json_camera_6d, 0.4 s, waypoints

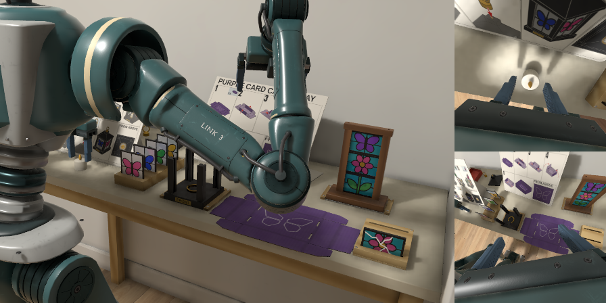R 87 -138 922, -6 50 87, 100 4 5, 110. L -461 12 1368, -6 94 34, 89 20 -40, 56. Base. Camera 1352, 5 -94 -35
{"right": {"position": [0.087, -0.138, 0.922], "rotation": [0.010, -0.866, 0.499, 0.998, 0.040, 0.048], "gripper": 0.110}, "left": {"position": [-0.461, 0.012, 1.368], "rotation": [0.444, -0.280, 0.851, 0.895, 0.197, -0.401], "gripper": 0.056}, "base": [0.000, 0.000, 0.000]}

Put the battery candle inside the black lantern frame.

{"right": {"position": [0.087, -0.138, 0.922], "rotation": [0.010, -0.866, 0.499, 0.998, 0.040, 0.048], "gripper": 0.110}, "left": {"position": [-0.462, 0.032, 1.375], "rotation": [0.444, -0.282, 0.850, 0.894, 0.196, -0.402], "gripper": 0.056}, "base": [0.000, 0.000, 0.000]}
